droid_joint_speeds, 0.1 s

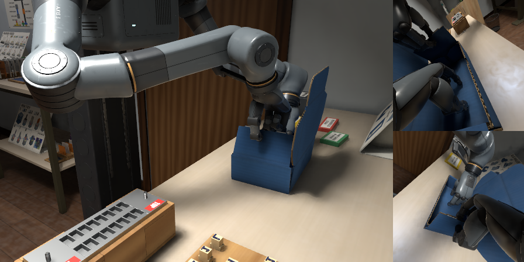R joints 30 41 -43 114 61 -74 -20, 485 -64 109, -3 -15 -99, 22 96 -15, 0, tips 17 31 108, 24 45 107, 6 45 64, -14 44 57. L joints 15 30 -36 105 56 -67 -39, 475 61 19, 0 0 -100, -20 98 0, 24, tips 17 -18 123, 26 -74 125, 6 -44 75, -13 -40 66. Torso joints 717. Base. Camera 718 -705 376, -51 79 -34, 84 54 -1

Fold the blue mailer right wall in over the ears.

[0.02, -0.04, -0.03, -0.02, -0.03, 0.00, 0.03, 1.00, 0.000, 0.000, 0.000, 0.000, 0.000, 0.000, 0.000, 0.000, 0.000, 0.000, 0.000, 0.000, 0.00, 0.00, 0.00, 0.00, 0.00, 0.00, 0.00, 0.75, 0.000, 0.000, 0.000, 0.000, 0.000, 0.000, 0.000, 0.000, 0.000, 0.000, 0.000, 0.000, 0.000, 0.000, 0.000, 0.00]
